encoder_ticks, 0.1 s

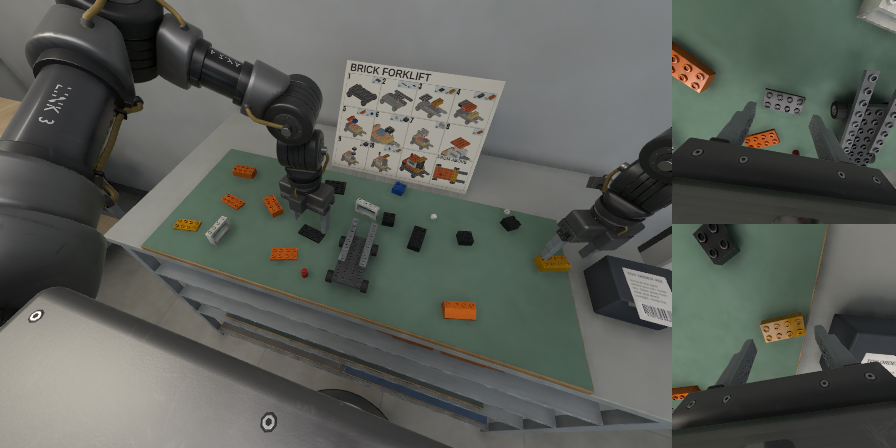R joints 104 34 -124 82 -66 15 -62, 590 -345 76, 0 0 -100, 34 -94 0, 78. L joints 109 27 -126 111 -59 6 -20, 490 219 73, 0 0 -100, -19 -98 0, 72. Torso joints 774. Base. Head 19 52. Camera 121 25 583, 59 20 -78, 33 -94 0
3234,2435,637,2981,1298,2218,1338,78,3287,2352,613,3314,1381,2121,1823,72,774,0,0,2048,2267,2636

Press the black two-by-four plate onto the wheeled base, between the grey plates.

3233,2436,637,2982,1299,2217,1339,78,3283,2355,616,3315,1378,2115,1816,72,774,0,0,2048,2267,2636
